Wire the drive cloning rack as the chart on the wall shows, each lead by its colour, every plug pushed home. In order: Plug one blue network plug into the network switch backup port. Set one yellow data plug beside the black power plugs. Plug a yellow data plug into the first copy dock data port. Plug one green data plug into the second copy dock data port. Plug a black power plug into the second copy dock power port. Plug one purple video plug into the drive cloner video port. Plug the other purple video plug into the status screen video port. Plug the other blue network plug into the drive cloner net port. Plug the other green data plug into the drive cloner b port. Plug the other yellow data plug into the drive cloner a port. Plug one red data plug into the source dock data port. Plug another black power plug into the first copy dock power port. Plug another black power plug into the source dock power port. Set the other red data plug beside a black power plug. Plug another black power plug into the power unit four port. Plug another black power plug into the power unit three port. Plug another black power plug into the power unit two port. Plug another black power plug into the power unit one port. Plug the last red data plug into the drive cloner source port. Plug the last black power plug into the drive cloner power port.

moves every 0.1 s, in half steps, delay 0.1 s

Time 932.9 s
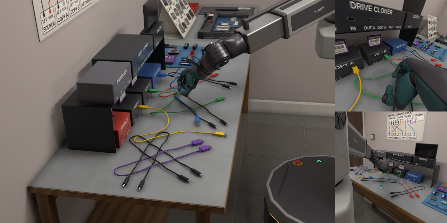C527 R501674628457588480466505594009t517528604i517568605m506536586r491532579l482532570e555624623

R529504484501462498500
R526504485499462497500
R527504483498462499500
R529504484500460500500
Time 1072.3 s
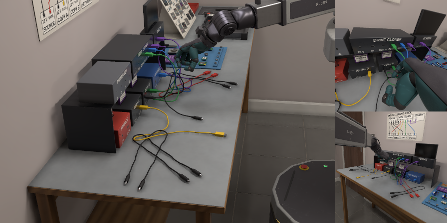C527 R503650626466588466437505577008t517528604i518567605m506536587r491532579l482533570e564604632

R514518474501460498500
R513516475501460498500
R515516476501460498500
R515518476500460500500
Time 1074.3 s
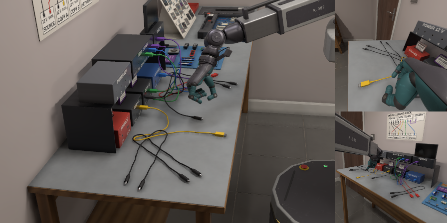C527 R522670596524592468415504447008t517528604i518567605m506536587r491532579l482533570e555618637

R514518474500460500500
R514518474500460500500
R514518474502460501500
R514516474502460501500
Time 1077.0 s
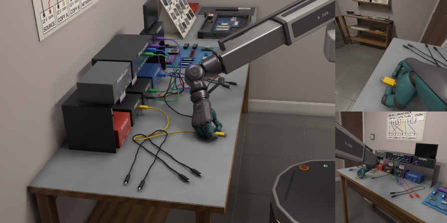C527 R531692578548587488469504405011t517526604i518569604m506536587r491532579l482533570e535641620

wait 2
Rt500502500i499501502
Rt500505500i499497502
R500504504
Rt500504500i500497501
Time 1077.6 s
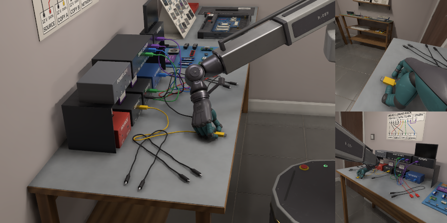C527 R531692578547587488469504405008t517528604i518568604m506536587r491532579l482533570e535641620

Ri500496501
Rt500502500i500496500
Rt500502500
Rt500502500i500496500
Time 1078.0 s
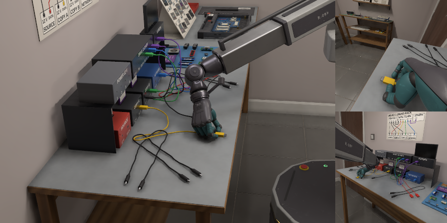C527 R531692578547587488469504405004t517532604i518567604m506536587r491532579l482533570e535641620

Rt500502500
Rt500502500
Rt500502500i500496501
Rt500502499i500496500
Rt500501500
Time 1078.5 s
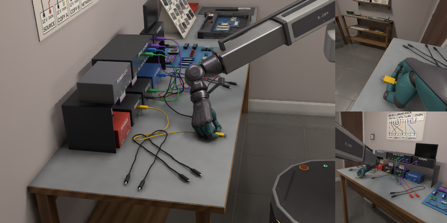C527 R531692578547587488469504405001t517534604i518564604m506536587r491532579l482533570e535641620

Rt500501498i500497499m500500499r500499499l501500500
Rt502510494i502489495m500499496r501499496l501499497
R500506504t502517490i503483490m500498496l502499496
R500506504t503518489i504482489m500498496r500499496
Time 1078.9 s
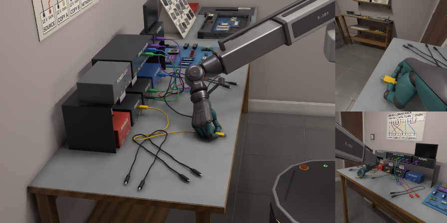C527 R531693578547587488469504405000t518535603i519562603m506535584r491531577l482532569e535641620

Rm500498496r500499496l502500496
Rt502518489m500498496r500499496l501499496
Rm500499496r500499496l501499496
Rt502519489m501499496r500499496l501499496
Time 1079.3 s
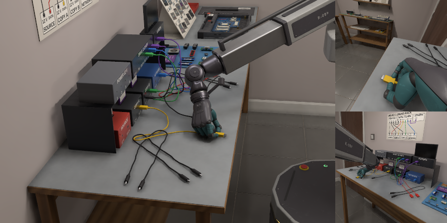C527 R531693578548587489469505405000t518535603i519561602m506533580r492530573l483531564e535641620

R500502504m501499496r500499496l501500496
R501490503m500499496r500499496
R500476504500502500500m500499496r500499496l500500498
R494464511500510500500t502517490i503485492m500500496r500499496l500500498
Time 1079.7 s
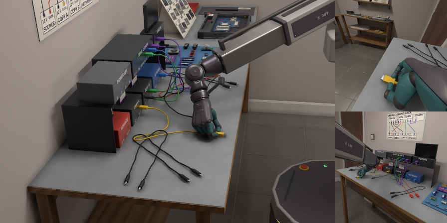C527 R531692578548587489469505405000t518536604i519561602m507532576r492529569l484531559e535640620

R489462517500520500500t502512493i502489495m500500496r500500496l500500498
R483466523500528500500t501508495i501493497m500500497r500500496
R480470525500534500500m500500497
R478472529500538500500r500500497
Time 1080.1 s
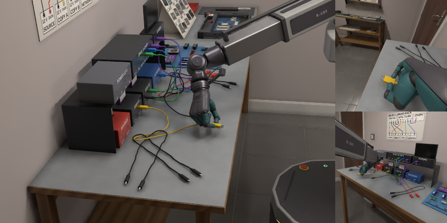C527 R529685581546587483457505410000t518535604i519562603m507532571r492528565l483531557e538634624

R478472529499540502500t501510495i501491496m500501499
R477474531499540502500i502491496r500501498
R479474530500540500500t502512494i502489495
R479472530500540500500t502511494i502490495
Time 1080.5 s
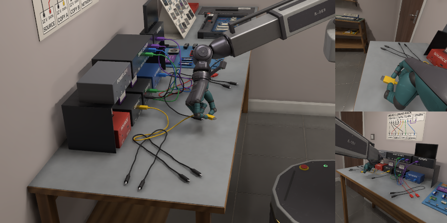C527 R524679586539587471433505426000t517535604i518562604m507532569r492528564l483531556e544629631

R477472531500540500500t502512493i502489494
R477472531500540500500t502514492i502488493
R478474529500540500500t502516491i503486492
R479474530499540502500t503518489i504485490
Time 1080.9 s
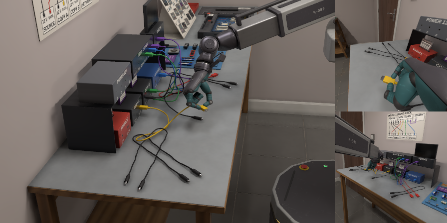C527 R518673593527587460413505452000t517535604i518561604m507533570r492529564l483531556e550623636

R478474529499542502500t503519488i504483489
R478472529502542501500
R478472529502540501500
R478474529500540500500
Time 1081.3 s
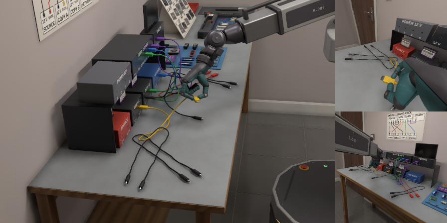C527 R513667598513587453402504480000t517535604i519561603m507533570r492529564l483531556e556619638

R478474529500540500500
R478474529500540500500
R479474530502540501500
R478474529502540501500
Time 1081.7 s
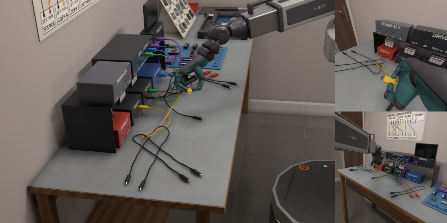C527 R509662603501587451400504505000t517535604i519561603m507533570r492529564l483531556e559614637

R478472529500542500500
R478472529500542500500
R478474529502540501500
R478474529503540499500
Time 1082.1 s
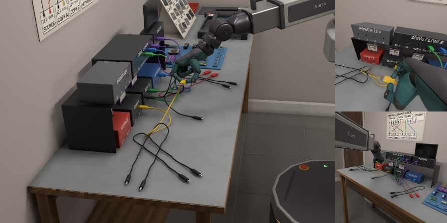C527 R503655610485587453407504537000t517535604i519561603m507533570r492529564l483531556e561609635

R478474529501542498500
R478474529500542500500
R476474528502542501500
R476474528502542501500
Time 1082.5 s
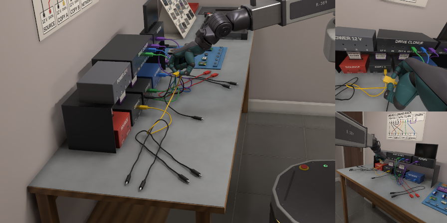C527 R498650615474587458420505560000t517535604i519560603m507533570r492529564l483531556e559604631

R478474529501540498500
R478474529501540498500
R478474529500542500500
R476474528500542500500
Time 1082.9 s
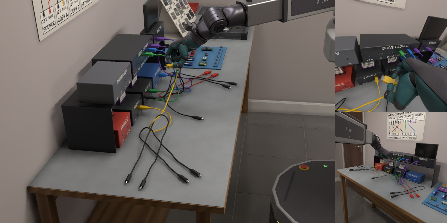C527 R493644622461587469444505583000t518535604i519560603m507533570r492529564l483531556e554600626

R476472528500540500500
R476472528501540498500
R478474529501540498500
R476474528500540500500
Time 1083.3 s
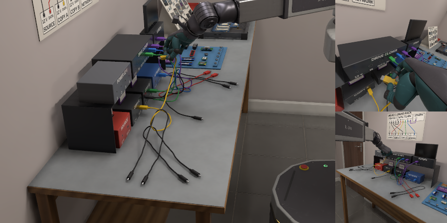C527 R488639627455587479467505594000t518535604i519560603m507533570r492529564l483531556e546595622

R476474528500540500500
R476474528500540500500
R476476528500540500500
R473488529501540498500
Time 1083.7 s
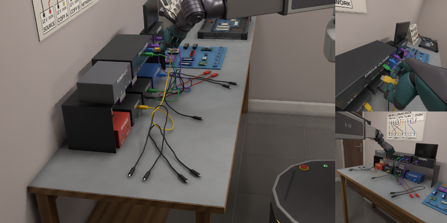C527 R483634633450587493496506600000t518535604i519560603m507533570r492529564l483531556e536590618

R472508526501536498500
R473536520500524500500
R478556511
R485556508t503518488i503486491
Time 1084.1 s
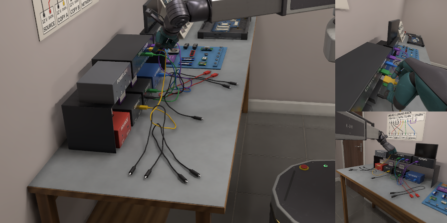C527 R477637638450587506521506598000t518535604i519560603m507533570r492529564l483531556e524591616

R491540504500500500500t503515491i503488493
R496522503t503517489i503487492
Rt502513492i500490494
Rt501510494i496493496
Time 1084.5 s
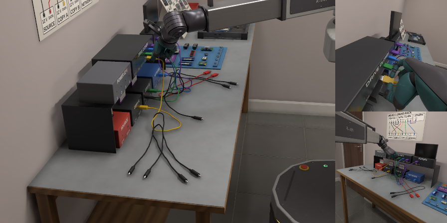C527 R475644638450587506521505598000t518535604i521561604m507533570r492529564l483531556e521599617

Ri500494497
Rt501509495
hold
hold
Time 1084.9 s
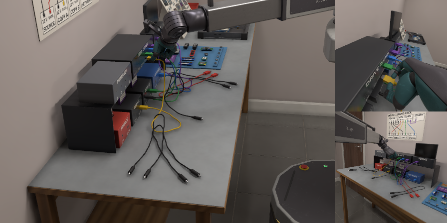C527 R476644638450587506521506598000t519535604i518562604m507533570r492529564l483531556e521599617

R494498503497496494500
R491498504494494490500
R489496503493492487500
R489498503493492487500
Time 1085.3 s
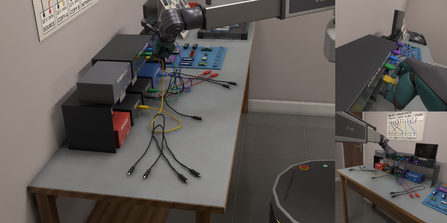C527 R474644639454589502519507598000t519535604i518562604m507533570r492529564l483531556e519598618

R491498504
R491500504497498496500
R490500506
R490500506
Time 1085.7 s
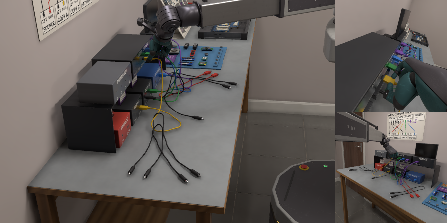C527 R473644639459591499516509598000t519535604i518562604m507533570r492529564l483531556e516596619

Rt501510495i502491495
Rt502512494i502489494
Rt502514493i503488493
Rt502516491i503486491
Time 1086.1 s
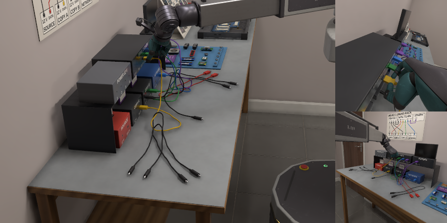C527 R472644639459591499516509598000t518535604i519561603m507533570r492529564l483531556e515596620

Rt503518490i503485490
R495500502t503519489i502483489
hold
Rt503519488
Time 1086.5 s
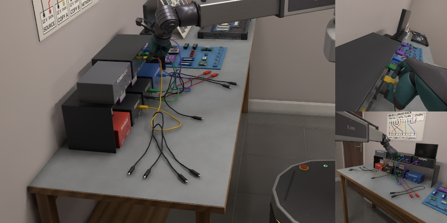C527 R472644639459591499516509598000t517535604i519561603m507533570r492529564l483531556e515596620

hold
hold
R496502503497500501500
R495502502495500502500
R492502502494500503500
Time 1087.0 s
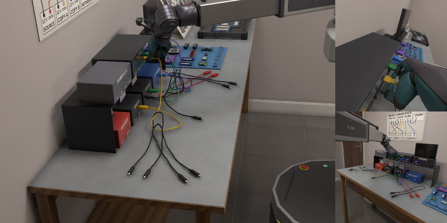C527 R472644639459591498516510598000t517535604i519561603m507533570r492529564l483531556e515596620

R487500502498500504500
R486502501500500504500
R483502502500500504500
R483502502500500504500
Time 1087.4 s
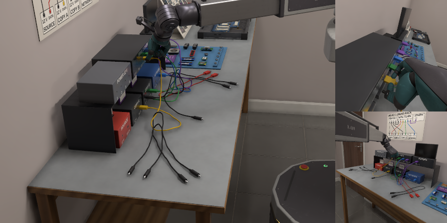C527 R471644639456590496516512598000t517535604i519561603m507533570r492529564l483531556e515596621

R480502503502500505500
R483502502
R480502503500498504500
hold
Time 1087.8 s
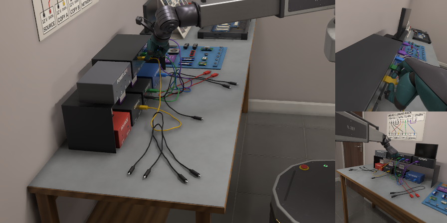C527 R469644639453588497517512598000t515536604i519561603m507533570r492529564l483531556e515597621

R486502501
R496502500
R501502498
R503502499
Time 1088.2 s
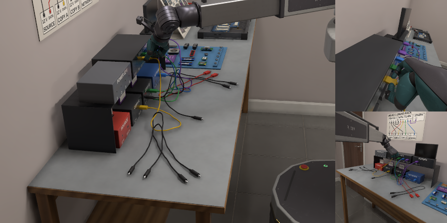C527 R469644639452588497516512598000t516535604i519561603m507533570r492529564l483531556e515597621

R501502498
hold
hold
hold
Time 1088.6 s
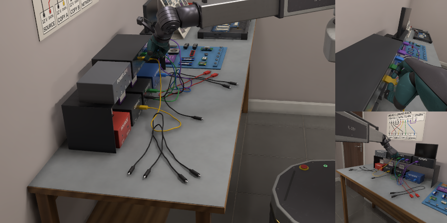C527 R469644639452588497516512598000t517535604i519561603m507533570r492529564l483531556e516597621

Rt501511494i502490495r500500499
Rt500501500i500499500r500500499
Rt500499500i500501500r499500500l499500500
Rr499500500l499500500
Rt501499500i500500499r500500499l501500500
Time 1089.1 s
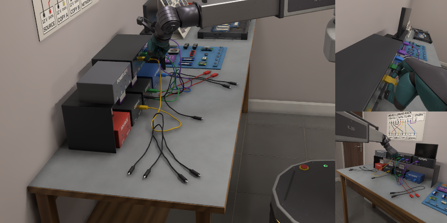C527 R469644639452588497516512598000t517534604i518564604m507533570r492529564l482531556e516597621

Rt501498501r501500500l501500500
Rt500495501i499503500
R499500502
Rt500497500i500503501
Rt500499499
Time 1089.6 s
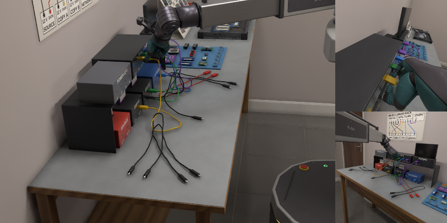C527 R469644638452588497516512598004t517530605i518566603m507533570r493529564l483531556e516597620

R504494502t500499499m500500502r499500501l500500502
R512486499i500499500m500501508r499499505l500499505
R525476495502502501500i499500501m499501511r499501509l499501507
R538468493504502502500m499502511l499501510
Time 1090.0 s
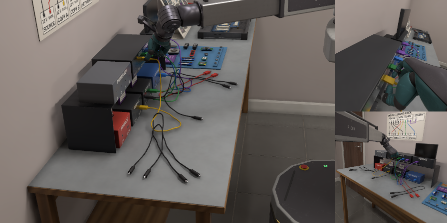C527 R471642638452588497516512598006t517529604i518567604m507533574r492528567l483530558e517596620

R550468491505504503500m499503509r500501505l500502508
R560476489508506502500m500503506r499502505l500501508
R560484489509506500500m500501503r500501503l500501502
R549490490507506499500m500501503r499501502l500501502
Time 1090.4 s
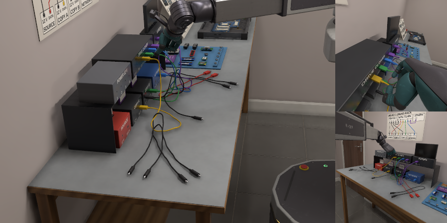C527 R482637636450587503519508598008t517528604i517568605m506536585r492530576l482532568e527592617

R533494493506504501500r500501501l500501502
hold
R504500502501502498500
hold
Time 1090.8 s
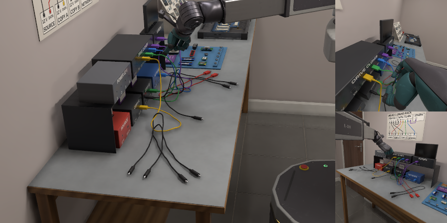C527 R488635635450586507521505598008t517528604i517568605m506536587r491532578l482532570e534592614

hold
B499501500
B498504500
B496508500
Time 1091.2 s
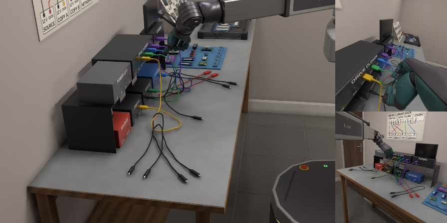C527 R488635635451587507522504598008t517528604i517568605m506536587r491532578l482532570e533592613

B493513500
B491518500
B489523500
B486527500
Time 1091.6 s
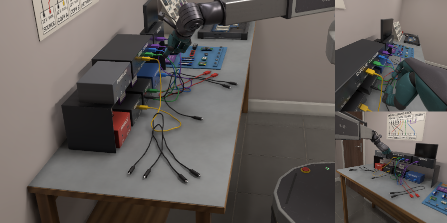C527 R489635627451587507521504598008t517528604i517568605m506536587r491532578l482532570e533592607

B484531500
R501498503 B482535500
B480538500
B479541500
